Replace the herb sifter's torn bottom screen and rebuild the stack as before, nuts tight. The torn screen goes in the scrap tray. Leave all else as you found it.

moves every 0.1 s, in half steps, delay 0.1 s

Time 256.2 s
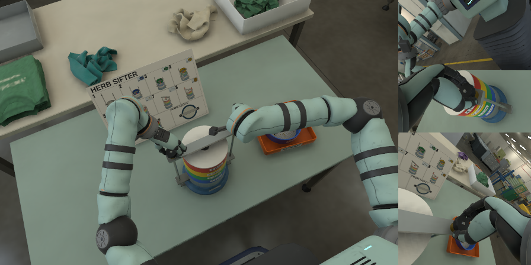C563 R524688355500600500512500599026t512520604i517559605m503558605e597649337 L475689332501600500402501521025t514480604i517441605m504442605e450666271

R501494498500492500500t501507499i500495499m500499500 L503494499499492502500t499493498i500505499m500502499
R500496500500468500500t500499500i500501500m500501500e518540504 L503494499499468502500t500501500i500499500m500499500e490522489
R500496500501440498500t499498500m500501500 L503494499500440500500t500501500i499499500m500499500
R501496498499416497500t500499500i500502500m500502500 L503496499500416500500t500501500i499498500m500498500
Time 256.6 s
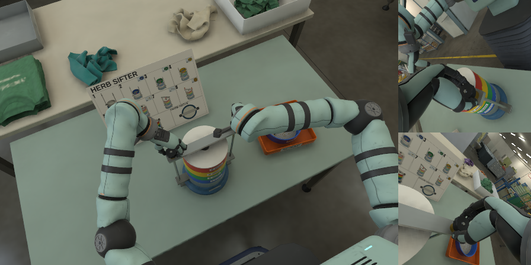C563 R524688355500600500488500599030t512517605i517561606m502559605e601656337 L476688332500600500400500496030t514483605i518440606m503441606e447671267

R502498496498400499500t499499500i500502500m500502500 L501496498500400500500t501501500i500498500m500498500
R504498497500392500500t500495500i500505500m500506500e548578492 L502496496500392500500t501505500i500495500m500494500
R504498500502390501500i500503500m501505500 L502496496500390500500t500505500e466518451
R504498500499390502500t500497500m501503500 L502498496503390499500t499503500i500498500m500497500
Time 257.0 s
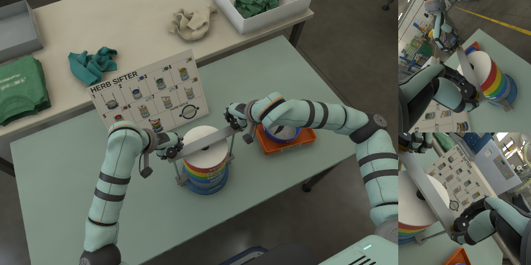C563 R524688355501600500421501561038t512514605i517565606m502564605e611671336 L476688332499600499433499426038t514486605i517436606m503436606e437677256

R503498499499390502500 L502498496503392499500t499500500
R500498500499390502500t500501500e468524498 L501498498501394498500t499499500e492470498
R500498500500392500500 L501496498501392498500
R501498498500392500500 L501496498500392500500
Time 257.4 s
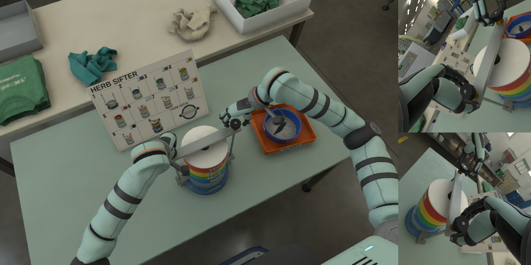C563 R524688356500600500402500482039t512513605i517565606m503565605e606676336 L476688332500600499510499400039t513486605i517435606m503435605e435670254

R501496498500392500500 L501496498500392500500
R501496498500392500500 L504496497500392500500
R500496496501400498500 L504494497500398500500
R500496496503438499500 L501492498501436503500
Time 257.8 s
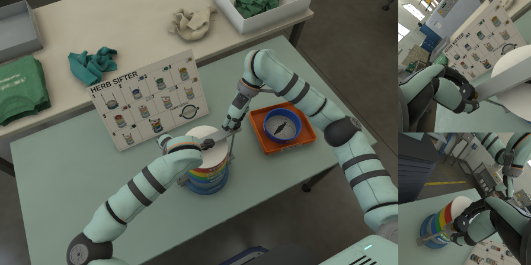C563 R524688356500600499438499421038t512514605i517565606m503565605e594670336 L476689332501600500573499431038t513486605i517435606m503435605e439657261

R501496498503478499500 L499494497499478502500
R502496496 L502496496
hold
hold
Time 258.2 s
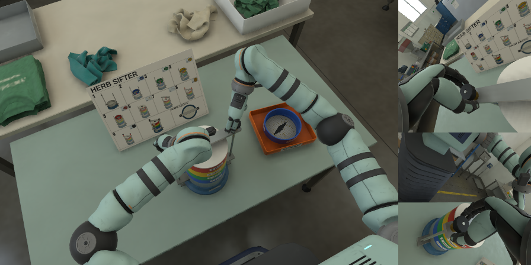C563 R524688355500600500454500411038t512514605i517565606m503565605e587665336 L476688332500600500584500446038t513486605i517435606m503435605e444649265

hold
R501498498500502500500t500506500i501494500m500495500 Lt500494500i500506500m500506500
R502498496t500512500i501488500m500489500 L502498496500502500500t500489500i500512500m500512500e501512503
R502496496500502500500t500509500i500491500m500491501 Lt500496499i500503499m500502499e499516502
R502496496500506500500t501507499i500496499m500500499 L502496496502506501500t501488498i500508498m500503499
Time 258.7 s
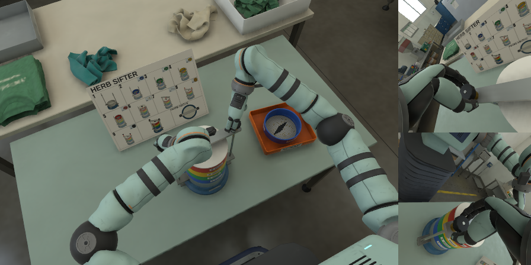C563 R524688356500600500453500412029t512518605i518560606m503559605e588665336 L476688332500600500584500446028t513482605i517441606m503441606e444650265

R504498497500530500500t502517495i499490496m500499498 L502496496500530500500t501478493i500513495m500505497
R504498497500558500500t503526490i499484494m500495496 L501496498500558500500t502473491i500517495m500509497
R502496496500584500500e557544500 L501496498500584500500t502475491
R500494496500600500500t504526490i499481494m501491497 L499496497500600500500t502474491i499518495m501509497
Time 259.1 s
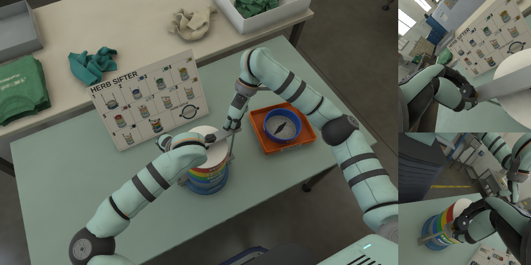C563 R525689356500600500434500425027t511520604i518560605m503560604e594669336 L476689332500600499569499428026t513480604i518441605m503441605e440657262

R499494497502606501500t504526491m501491498 L499496497503608499500i499517495
R501494498501608503500 L499494497503608499500
R501494498501608503500e547498498 L498494499501608498500e500550487
R501494498499608502500 L500494500501610498500
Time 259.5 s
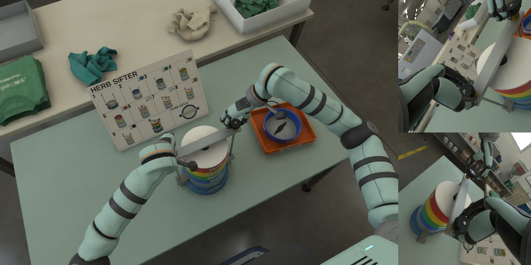C563 R524689355501600500400501495026t512520604i519559605m504558604e609675336 L476689332500600499497499400025t513480604i518442605m504442605e435672253

R501494498499608502500e506468505 L500494500501608498500
R501492498499608502500 L500494500501608498500
R501492498499608502500 L501494498501610498500
R501492498500608500500 L503494499500610500500
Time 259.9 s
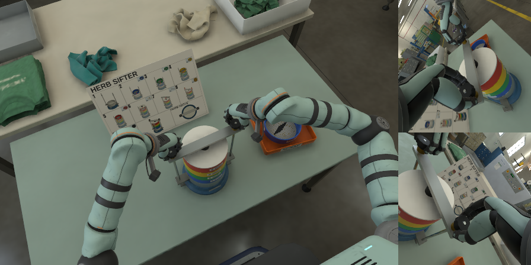C563 R524689355501600499437501577025t512521604i519558605m504558605e609665337 L476689332500600500418500443025t514479604i518442605m504442605e440676259

R501492498500610500500 L503494499500610500500
R501492498502602501500 L503492499500600500500
R500490500503562499500 L503492499500562500500
R502490501503522499500t506527491
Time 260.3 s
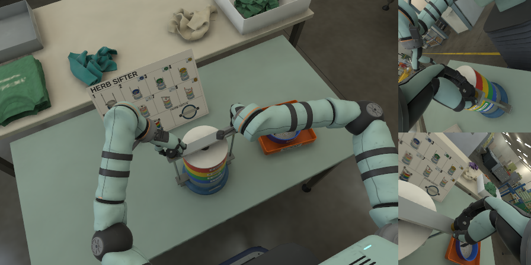C563 R524689355500600500507500600025t511520604i518558605m504558605e597649337 L475689332501600500401501516025t515479604i518442605m504442605e449667271

R503492499500504500500
hold
Rt504521493i499487496m500495498 Lt500481494i499513496m500506498
Rt501507498i499496499m500498499 Lt500493499i500505499m500502500
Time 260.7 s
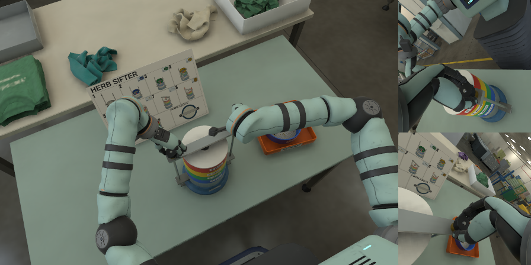C563 R524689355500600500511499599025t512520604i518558605m504558605e597649337 L475689332500600500402500520025t515479604i518442605m504442605e450666271

R501492498500494500500t499500500i500501500m500501500e499518502 L504494497500494500500t500501500i500499500m500499500
R501492498500468500500t500499500i500501500m500501500e520542505 L504494497500470500500t500501500i500499500m500499500e490522489
R501496498499440502500t500499500i500501500m500502500 L503494499500442500500t500501500i500498500m500498500
R502498496497416501500t500499500i500502500m500502500 L504496497500416500500t500501500i500498500m500498500
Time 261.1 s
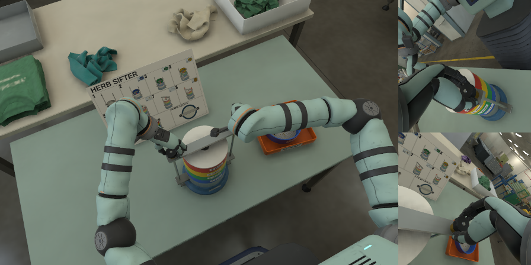C563 R524688356500600501501499600030t512517605i518560605m503559605e599652337 L476689332500600500401500510029t514482605i519440606m504440605e448668269

R504498497498400499500t500495500i500505500m500506500 L502496496500398500500t500505500i500495500m500495500
R504498497500394500500i500506500 L502496496500392500500i499496500m500496500e461532446
R503498499501392503500t500497500i500503500m500503500 L502496496501392498500t499504500i499498500
R503500499499390502500t501500500i499500500 L501498498501392498500t499501500
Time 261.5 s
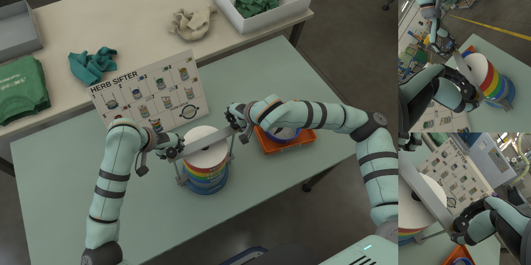C563 R524688355501600500435501576038t512514605i518564605m503564605e610667337 L476688332499600499419499441037t514486605i518436606m504436605e439676258

R501500498500390500500e489540495 L501498498500394500500e481484478
R500498500499392502500 L501498498500392500500t499499500
R500498500497392501500t500501500 L501498498503392499500
R501496498500392500500 L501496498503392499500
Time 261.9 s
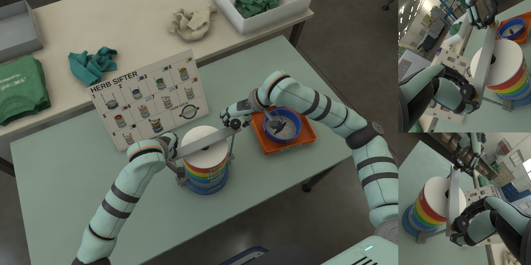C563 R525688355501600500400501503038t513513605i518564605m503565605e610675335 L476688332500600499489499401039t513487605i518435606m504436605e434672253

R500496496500392500500 L501494498500392500500
R500496496500392500500 L503494499500390500500
R501496498502398501500 L503496499500398500500
R501496498503438499500 L501494498499438502500
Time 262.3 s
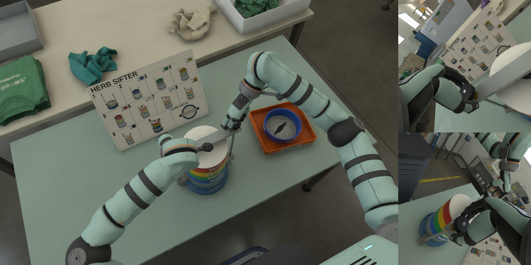C563 R524688355499600499438499421038t513514605i517564605m503565605e590667336 L476689333501600500573500432038t513486605i518436606m504436605e442652264

L500494496499478502500e516488514
R500496496501498498500
hold
hold
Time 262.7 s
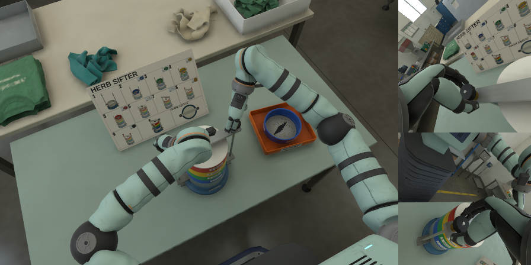C563 R524688356500600500454499411038t513514605i517564605m503565605e587665336 L476688332500600500584500446038t513486605i518436606m504436605e444650265

Rt500503500i500497500m500498500 L503496499500502500500t500497500i500503500m500503500
Rt500509500i500492500m500492500 Lt500491500i500509500m500508500
R502498496t500512500i500489500m500489500 Lt500495500i500505500m500504500
R502498496500506500500t500503499i500498499m501500500 L500498496500506500500t500491499i500505499m500503500
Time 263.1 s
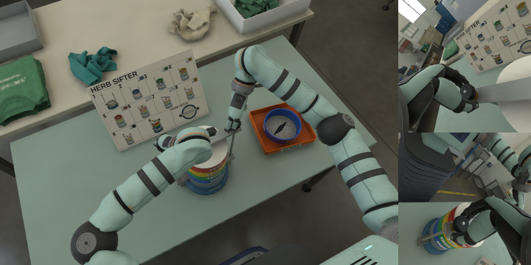C563 R524688356500600500453500412033t513516605i517562605m503562605e587665336 L476688332500600500584500446033t513484605i518438606m504438605e444650265

R504498497500530500500t501510497i500494498m500501499 L500498496500530500500t501483495i500510497m500504498
R504498497501558498500t502520494i500489496m500498498e543540502 L501498498500558500500t502473491i499517495m500508497
R502496496500584500500t503525492i499484496m500494498 L501496498500584500500i499517495
R501496498500602500500m500493498 L499496497501600498500t502474491i499518494m500509497
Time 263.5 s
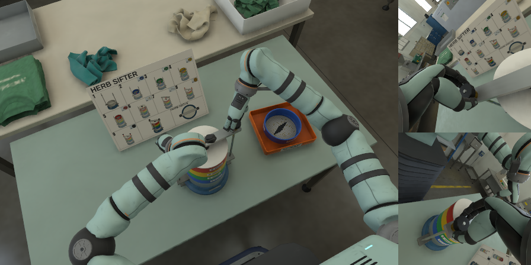C563 R525688356501600500434501425028t512520604i518560605m503560605e593669336 L476689332500600499569500428027t513480604i518441605m503441605e440657262

R501496498502608501500t505525492i499482495m500492498 L499494497501608498500
R501496498501608503500m500492498 L499494497502610501500
R501496498501606503500t504525491e546498497 L498494499503608499500e500550485
R501496498499608502500 L498494499501608498500
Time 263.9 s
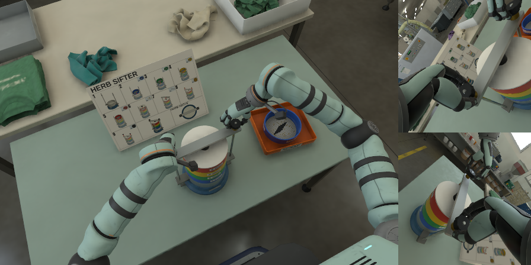C563 R525689356501600500400501495026t513520604i518560605m503559604e609675336 L476689332500600499496499400025t513480604i517442605m503441605e434672253

R499494497499608502500 L500494500501610498500
R499496497501608503500e486460507 L500494500501610498500e532506539
R499496497501610503500 L500494500501610498500
R501494498500610500500 L502494501501610498500
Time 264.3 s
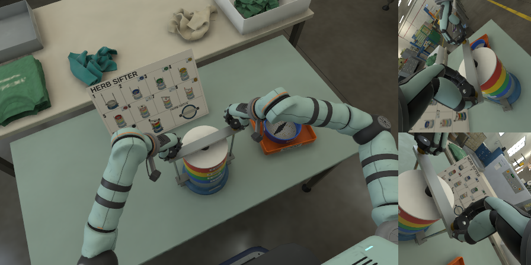C563 R525689355501600500429500570026t513521604i519559605m503559605e612668336 L476689332500600499424499435025t514480604i517442605m503442605e438677257

R500494500500608500500 L503494499500610500500t499474491
R500494500502600501500 L503492499500602500500
R502492501503564499500 L503492499501562498500
L503492499502522501500
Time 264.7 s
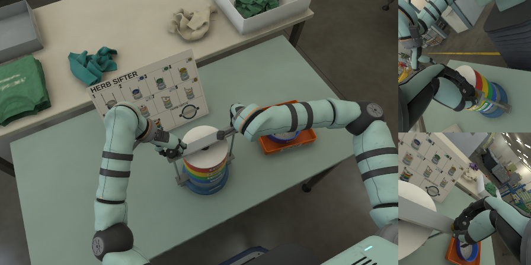C563 R524689355499600500507500600026t511520604i519559605m503558605e597649337 L475689332500600500401500516025t515479604i517441605m503442605e450667271

Lt497475491
hold
R503494499t505520494i498487496m501495498 Lt497481494i500514496m501506498
Rt502507499i499496499m500498500 Lt499493498i500505499m500502499
R503494499500494500500t500499500i500501500m500501500 L505492498500494500500t500501500i500499500m500499500
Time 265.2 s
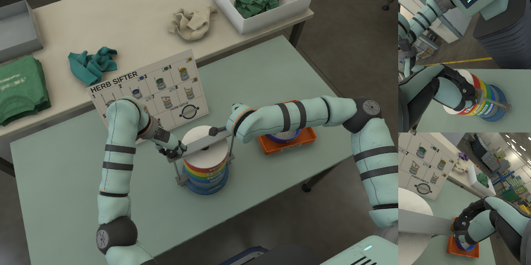C563 R524689355500600501511499599026t511520604i519559605m503559605e597649337 L475689332500600500402500520025t516479604i517441605m503442605e450667271

R503496499500470500500t500499500 L504494497498470499500t500501500i500499500m500499500
R504496497498442499500t500499500i500502500m500502500e537562506 L504494497498442499500t500501500i500498500m500498500
R504498497498420499500t500499500i500502500m500503500 L503496499500422500500t500501500i500498500m500498500e466544460
R503498499500408500500t500495500i500505500m500506500 L501496498502412501500t500505500i500495500m500495500
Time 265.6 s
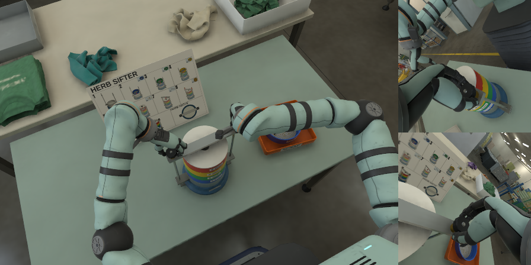C563 R524688355500600499480501598031t511517604i519561605m503560605e604660337 L476689332500600499401499489031t515483605i517438605m502440605e444673265

R503498499500404500500t501496500i500505500 L502496496503408499500t499505500i500496500
R502498496499402502500i499502500m500502500 L502496496501408498500t498504500i500499500m501497500
R502498496499400502500t501500500 L501498498501408498500t498501500i501500500e475508464
R501498498499400502500 L501498498500406500500
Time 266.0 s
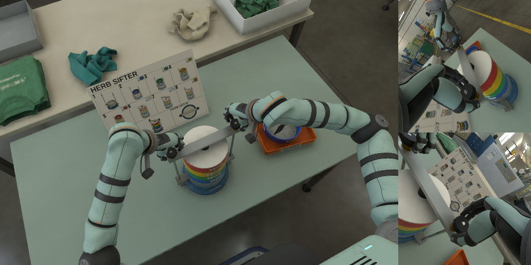C563 R524688355501600500419501559039t512513604i518565605m503565605e613671336 L476688332499600500432499427039t514487605i517435605m503436605e436676254

R500500500499402502500e479532497 L501498498500406500500t499499500e486484487
R500498500500402500500t501500500 L501496498501408498500
R501498498500402500500 L501496498501408498500
R501496498500408500500 L501496498502412501500
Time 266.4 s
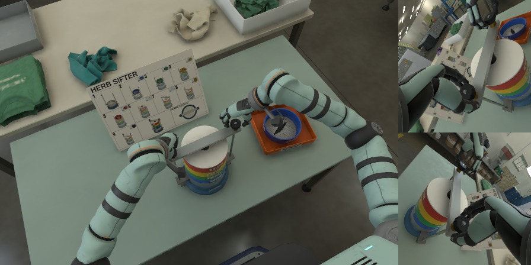C563 R524689355501600500400501497038t512514604i518564605m503564605e609675336 L476689332500600499488499401038t513486605i518435605m503436605e434672253

R501496498502444501500 L501496498502446501500
R502496496502480501500
R500496496 L502496496500496500500
L500496496
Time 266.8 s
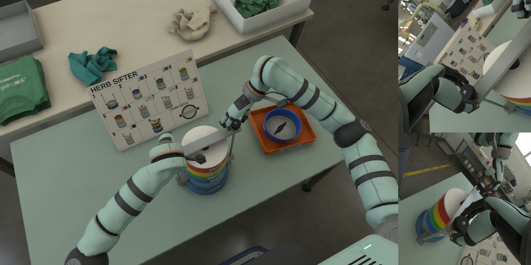C563 R524688356500600500411500454038t513514604i518564605m503564605e602673336 L476689333500600500529500404038t513486605i518435605m503436605e435666256

R501496498500502500500
Rt500503500i500497500m500498500 Lt500497500i500503500m500502500
R501498498500502500500t500508500i500492500m500492500 L501498498500502500500t500491500i500508500m500508500
Rt500507500i500493500m500493500 Lt500488500i500512500m500511500
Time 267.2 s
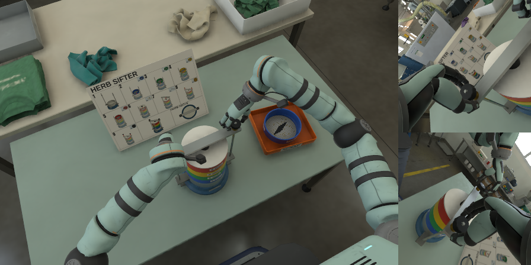C563 R524688356500600500411500454037t513514604i518564605m503564605e602673336 L476688332500600500530500405038t513486605i518436605m503436605e435665256

R502498496500502500500t501509499i500495499m500498500 L502496496500502500500t500492498i500504499m500502499
R502498496500506500500t501518495i500489497m500497498 L501496498500506500500t501481494i499509497m500502498
R501496498500530500500t503528490i499483494m501494497 L501498498500530500500t502470488i499517493m500506496e499526493
R501496498500558500500e530514496 L501496498500558500500t503469487i499519493m500508497
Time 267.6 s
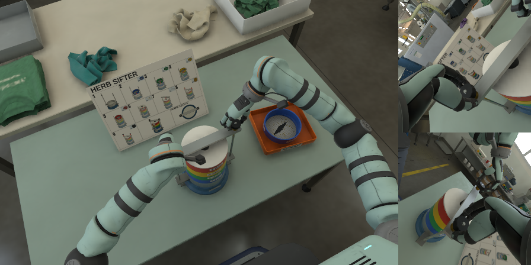C563 R524689355500600500409500459027t512519604i518559605m503559604e604674336 L476689332500600500524500403028t514481604i518441605m503441604e435668255

R501496498500582500500t504529490i499480494m501491498 L501494498500578500500t502468487i500520493m501510497
R501496498500598500500 L500492500501590498500
R501496498500604500500t506530488i499480493m500490497e529482500 L502490501501594498500t498471488i499520493e512530508
R503494499501598503500t509532487i497480493m500489496 L503490499503588499500
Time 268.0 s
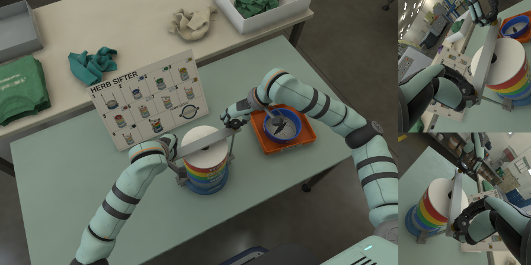C563 R524689355501600500401501513026t509520604i519558605m504559605e611674336 L475689332500600499474499404023t518478604i518442605m503443604e434674252

R502494501501560503500t511529489i497483494m500490497 L504490500503556499500
R501492498501520503500t514531488i497481493 Lt493472489i500521493
Rt515532487m500491497
Rt516532487i498481493 L505490498500502500500t490471488m501506498
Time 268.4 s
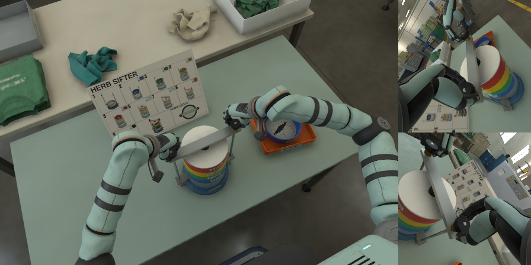C563 R524689355500600500417500556023t505521603i519557605m504558605e613670336 L475689332500600500437500422022t521478604i516442604m503444604e436677254

Rt513525492i498485495m500493497 Lt496478492i502516495m501505498
Rt504509499i499495499m500498500 Lt497492498i501505499m500502499
R501492498500498500500t500499500i500501500m500501500 L504490497500498500500t500501500i500499500m500499500
R503492499500490500500t500499500m500501500 L504490497501490498500t499501500i499499500
R503494499500480500500t501499500i500502500m500502500 L504492497501480498500t499501500i499498500m500498500
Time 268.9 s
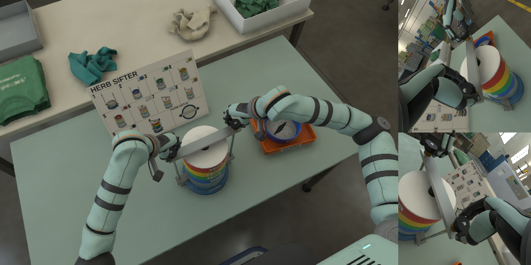C563 R524689356500600500416500554027t504519604i520558605m504559605e613670336 L475689332500600500439500421025t522480604i516440605m503443604e436676254

R502496496499474502500t500499500i499502500m500503500 L504494497500476500500t499501500i499498500m500498500
R502492496499476502500t501494500i499505500m500506500 L504490497500476500500t498506500i500494500m500494500
R502476496500486500500t505488500i499512500m500511500 L502474496500480500500t495512500i501487500m501487500
R505456498t506488500i499514499m500512500 L498456495500486500500t492515500i502488500m501486500
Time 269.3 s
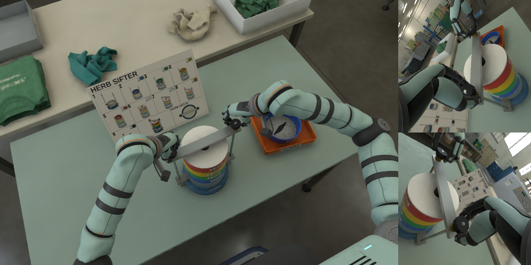C563 R524688355500600500409500541032t505517604i519561605m504562605e613672336 L476688332500600500452500413031t521483604i515438605m503440605e435675253

R519438498i499508500m500508500 L490438484500486500500t494509500i502493500m501491500
R537428495500504500500t503496500i499503500 L479428468500482500500t496504500
R561434493 L466432449500482500500t498500500
R576444493500502500500t502500501e553474490 L458444439500482500500e471468449
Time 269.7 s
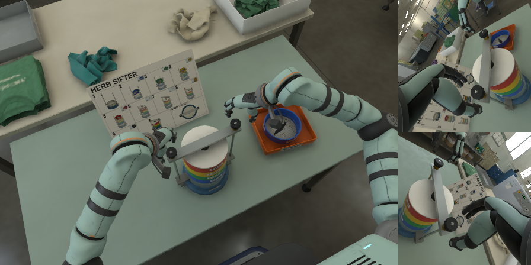C563 R528676355500600500408500540054t511506604i518573605m504572605e616663336 L473676329500600500463500407055t514495604i517427605m504428605e432666251

R568458496 L462458445500484500500
R547472498498502499500 L472470461500488500500
R525484498 L483484479
hold
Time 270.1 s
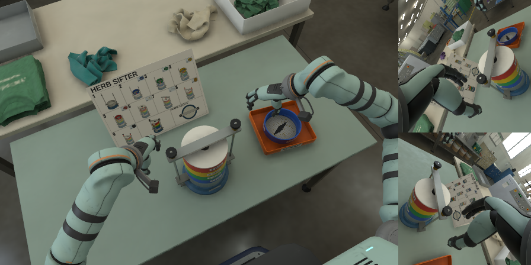C563 R542667355499600500409499541054t513506605i518573605m504573605e627659334 L465667318500600501474501403055t513495604i517427605m504428605e426659240

hold
hold
hold
hold
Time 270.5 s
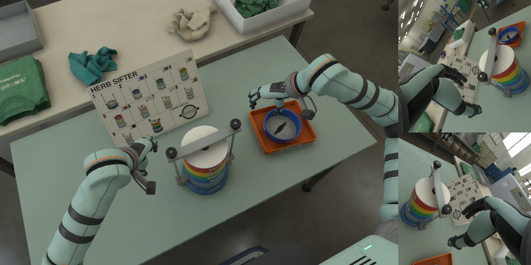C563 R543667355500600500409500541054t513506605i518573605m504573605e628658333 L464667317500600500475500403055t513495604i517427605m504428605e426659239

hold
hold
hold
hold
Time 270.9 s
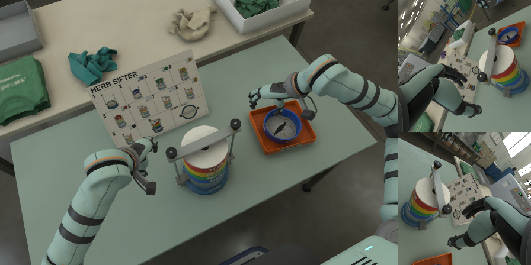C563 R543666355500600500409500541054t513506605i518573605m504573605e628658333 L464667317500600500475500403055t513495604i517427605m504428605e426659239

hold
hold
hold
hold
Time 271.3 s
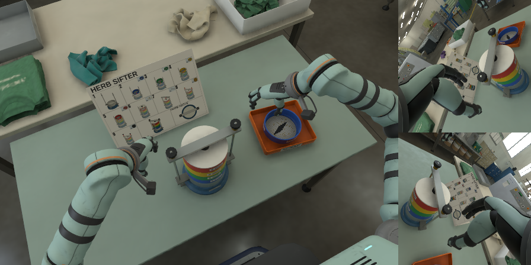C563 R543666355500600500409500541054t513506605i518573605m504573605e628658333 L464667317500600500475500403055t513495604i517427605m504428605e426659239

hold
hold
hold
hold
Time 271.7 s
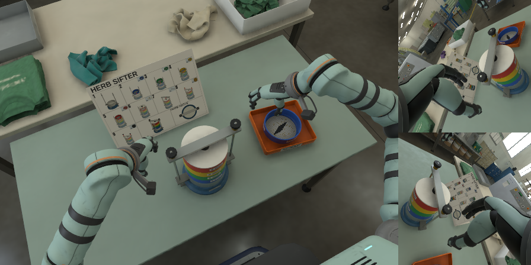C563 R543666355500600500409500541054t513506605i518573605m504573605e628658333 L464667317500600500475500403055t513495604i517427605m504428605e426659239

done
